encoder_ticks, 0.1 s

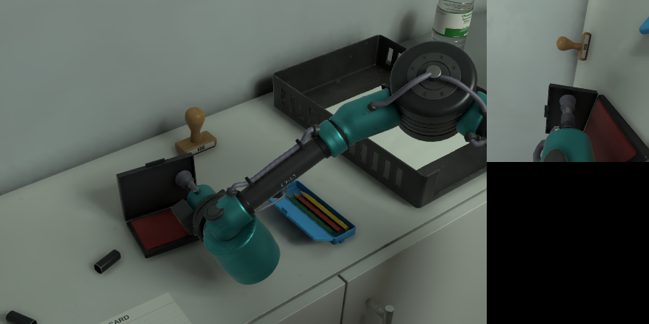R joints 143 33 -133 79 -152 85 5, 645 -377 50, 60 -79 -11, -38 -15 -91, 40. Torso joints 259. Camera 447 377 667, 12 -79 -60, -99 -16 1
3675,2429,536,2950,315,3012,2101,40,259

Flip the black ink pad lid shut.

3702,2459,571,2960,400,2973,2034,40,259
